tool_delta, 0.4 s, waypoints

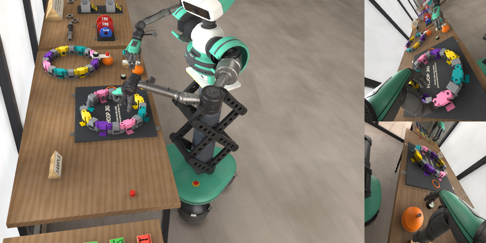R -190 1118 1962, 1 100 -1, -31 0 -95, 86, tips 15 -4 124, 23 97 126, 6 97 125, -10 40 66, -22 39 59. L -183 1035 1411, 0 100 1, 55 1 -83, 44, tips 16 -17 124, 24 -76 125, 6 -76 125, -10 -40 66, -21 -39 59. Base. Camera 1187, 5 62 79, 100 -8 0

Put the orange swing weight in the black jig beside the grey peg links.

R510493542500500500499t500501500i500499500m500500500r500500500l500500500 L500500500500500500501t500500500i500500500m500500500r500500500l500500499 B500500500
